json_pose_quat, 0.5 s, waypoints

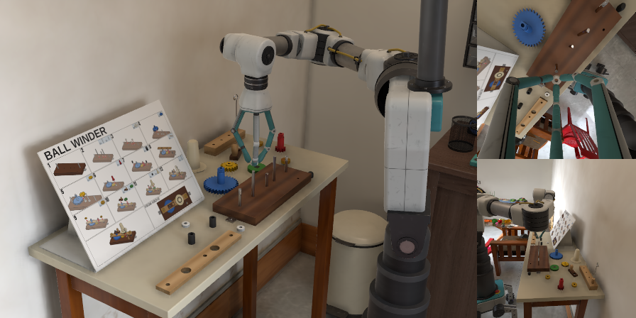R 408 -177 140, 0 0 -100, -98 21 0, 16, tips 0 -15 199, 13 7 199, -12 6 199. Base. Camera 63 1324 869, 23 -88 -43, -97 -25 1
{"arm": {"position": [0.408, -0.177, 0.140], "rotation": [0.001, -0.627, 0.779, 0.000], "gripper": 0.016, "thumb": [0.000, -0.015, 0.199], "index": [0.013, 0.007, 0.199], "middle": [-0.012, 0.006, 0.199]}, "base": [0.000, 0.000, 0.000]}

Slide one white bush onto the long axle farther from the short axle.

{"arm": {"position": [0.411, -0.187, 0.120], "rotation": [0.000, -0.624, 0.782, -0.003], "gripper": 0.001, "thumb": [0.000, -0.010, 0.197], "index": [0.004, 0.003, 0.196], "middle": [-0.004, 0.002, 0.196]}}
